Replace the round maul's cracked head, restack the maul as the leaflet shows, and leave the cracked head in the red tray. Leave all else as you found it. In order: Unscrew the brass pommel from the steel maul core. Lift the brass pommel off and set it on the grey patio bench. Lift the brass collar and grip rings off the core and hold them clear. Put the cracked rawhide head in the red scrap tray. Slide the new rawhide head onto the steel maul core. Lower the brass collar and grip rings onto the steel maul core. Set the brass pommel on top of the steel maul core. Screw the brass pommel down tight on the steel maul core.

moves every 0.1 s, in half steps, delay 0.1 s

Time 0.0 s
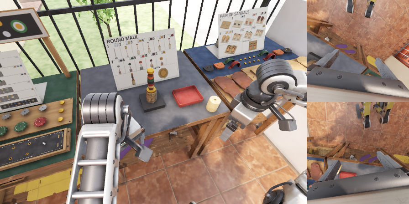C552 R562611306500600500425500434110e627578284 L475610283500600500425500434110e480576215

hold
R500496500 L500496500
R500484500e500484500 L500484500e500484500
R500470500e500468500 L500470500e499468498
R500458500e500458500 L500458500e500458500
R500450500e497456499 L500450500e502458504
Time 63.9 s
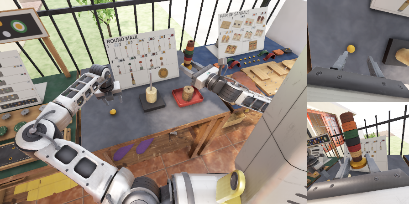C552 R530601379436500577577500564045e629621320 L445647363502599514597495525058e424590287

R393500508501486502500 L485530497489492501497
R397502508501486502500 L495530498
R406502508500488500500 L498526501
R426504506500490500500 L500514500
R447508504500494500500
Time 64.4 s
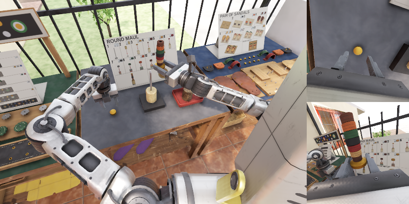C552 R498602382426500567567500574045e606619327 L439655361500600500594500534055e426592291

R471514502500496500500
R487518500 L500500500
R496518502
R501516502
R500510500
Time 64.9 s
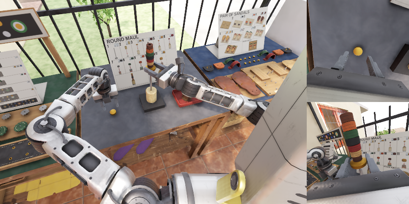C552 R490606383424500565565500576045e599620327 L439656361500600500594500534055e426592291

hold
hold
hold
R504502498 L500512500500500500497
R504506498 L500528500500500500493
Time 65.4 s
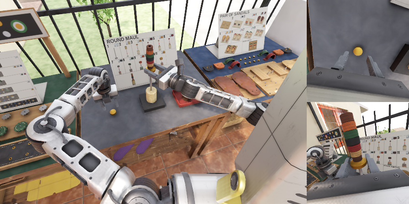C552 R490607383424500565565500576045e599621326 L439656361500600500594500534055e426592291

R502510499 L500544500
R500510500 L502550499
R500506500 L502542499
L500530500
L500514500
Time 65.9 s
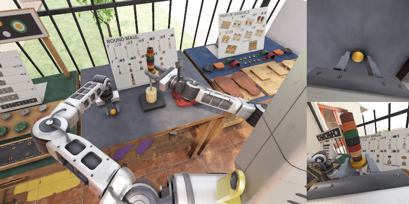C552 R490609382424500565565500576045e600623326 L439667361500600500594500534048e426595292

L500504500
hold
L500500500500500500460
L500500500500500500460
L500500500500500500460
L500500500500500500490
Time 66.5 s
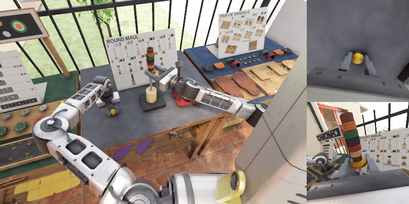C552 R490609382424500565565500576045e600623326 L439668361500600500594500534033e426596292

L500500500500500500490
L500500500500500500490
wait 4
R500508500 L500486500
R500520500 L503468501500496500500
R502536499 L512440505500482500500
R502546499 L525418509500466500500
R502552499e495550482 L544400517500444500500e519456515
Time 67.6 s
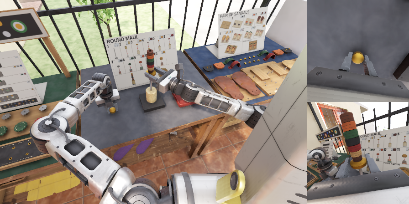C552 R490613382424500565565500576045e600627325 L440661362500600500592500539033e426594292

R500554500e494550481 L557392521500424500500e530448525
R502554499 L561388524500414500500e536448528
R502554499 L563388523500412500500e544444531
R502554499 L565388524500410500500
R502550499 L569392526500408500500
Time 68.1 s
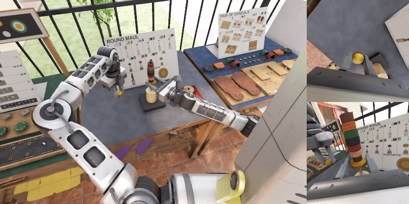C552 R490628382424500565565500576045e598639320 L454633367500600500547500588033e434581298

R500542500 L575406530500402500500
R500532500 L583420532500396500500
R502522499 L583436532500398500500
R502516499500500500521 L578454530500406500500
R502510499 L574474528500428500500
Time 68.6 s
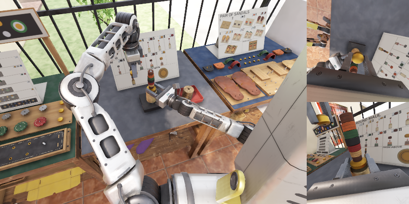C552 R490639382424500565565500576045e597646316 L475609375500600500459500591033e453568308

L569492526500452500500
L552506520500474500500
L532514512
L515518506
L504516503
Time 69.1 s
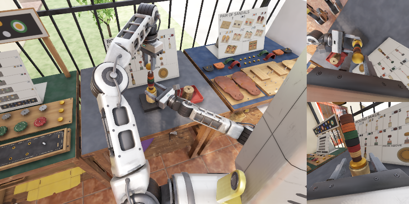C552 R490640382424500565565500576066e597647315 L491607381499600500426500567033e468567314

R506500494 L500510500
R514500488
R527500478
R536498469
R547496461
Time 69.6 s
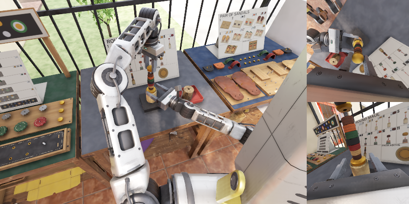C552 R493640380424500565565500576066e601648315 L492609381500600500426500568033e467568315

R553492455
R557488450
R559484450
R553482455
R543484465
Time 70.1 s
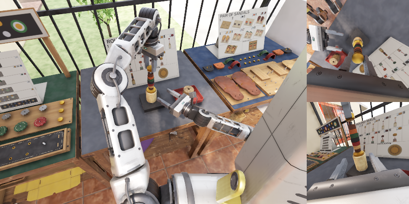C552 R508637367424500565565500576066e618650311 L492609381500600500426500568033e467568315

R528490476
R517494486
R508498493
hold
R500500500
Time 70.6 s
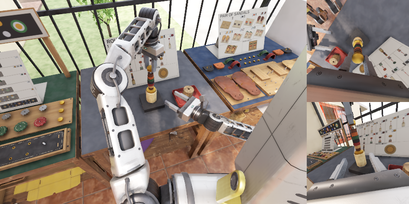C552 R515635361424500565565500576066e626649309 L492609381500600500426500568033e467568315

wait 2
L500504500
L500510500
L498514501
L498512501
L500508500
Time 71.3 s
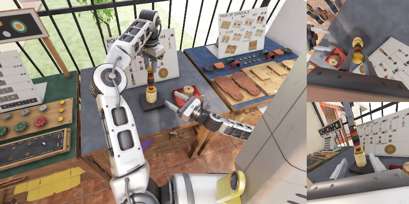C552 R515635361424500565565500576066e626649309 L492611381499600500426500568033e467569315

hold
hold
L500504500500544500500
L500504500500590500500
L501504502500608500500
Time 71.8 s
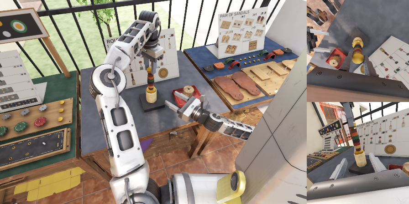C552 R515635361424500565565500576066e626649309 L491612381500600500429500570033e466569315

L501504502500610500500e496506502
L500504500500610500500
L500504500500610500500
L500504500500610500500
L500504500500608500500
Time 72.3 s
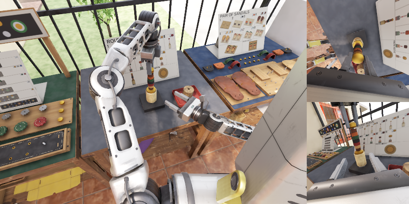C552 R515635361424500565565500576066e626649309 L491612381500600500529500596033e465571315

L500504500500608500500
L500504500500610500500
L500504500500610500500
L500504500498610501500
L500502500498610501500e503502501
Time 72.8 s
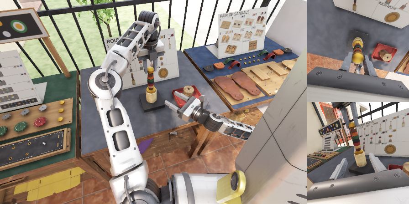C552 R515635361424500565565500576066e626649309 L491612381500600500596500527033e464574316

L500502500500610500500
L500502500500610500500
L500502500500608500500
L500502500500608500500
L500502500500608500500
